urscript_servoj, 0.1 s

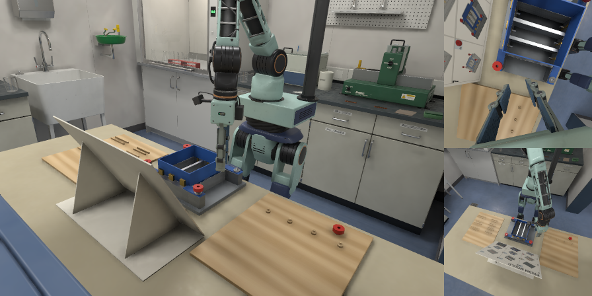R joints 8 36 33 104 -27 46 99, 496 147 146, 1 0 -100, -87 -50 -1, 42. Torso joints 443. Base. Camera 1103 628 521, -72 -57 -40, -63 77 3
servoj([0.1350, 0.6308, 0.5763, 1.8236, -0.4649, 0.8115, 1.7256])
rq_move(177)
set_torso([0.443])
set_base([0.000, 0.000, 0.0000])

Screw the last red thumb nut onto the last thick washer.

servoj([0.0403, 0.6657, 0.6277, 1.7907, -0.5034, 0.8448, 1.6226])
